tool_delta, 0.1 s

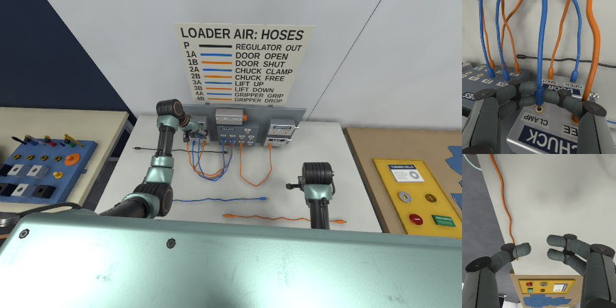R 321 660 185, 26 96 1, -3 0 100, 22, tips 0 -20 130, 12 19 131, -12 19 131. L -151 626 466, 31 93 18, -95 29 11, 7, tips 0 13 130, 12 -10 131, -12 -11 132. Base. Camera 787, 0 87 50, 100 0 0

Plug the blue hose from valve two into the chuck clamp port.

R500500500500500500501t500500501i500501500m500500500 L494501501500500500493t500485490i500512493m500514492 B500500500
